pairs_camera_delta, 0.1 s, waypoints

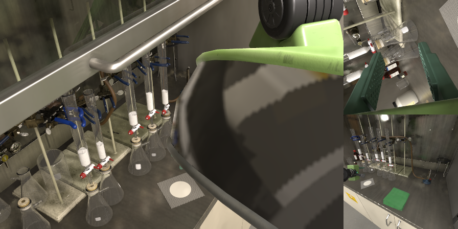R 16 146 1127, -88 30 37, 46 75 48, 49. Base. Camera 1823, -4 -81 -59

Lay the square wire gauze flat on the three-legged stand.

position x=+1 y=+21 z=+16 rotation rx=+0.1 ry=+0.1 rz=-0.2 | base forward=+0 left=+0 turn_left=+0.0
